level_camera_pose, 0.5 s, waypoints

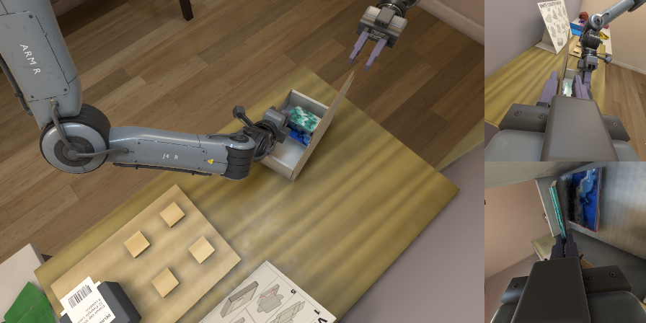R 92 725 457, 45 56 70, -31 83 -47, 7. L 258 563 506, -53 26 -81, -83 0 55, 30. Base. Camera 814, -3 91 41, 100 4 0
R523681364545556570469583453007 L565641376447526419417500555030 B500500500

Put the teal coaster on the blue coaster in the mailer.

R523683365545556569469583453047 L565641376447526419416500555030
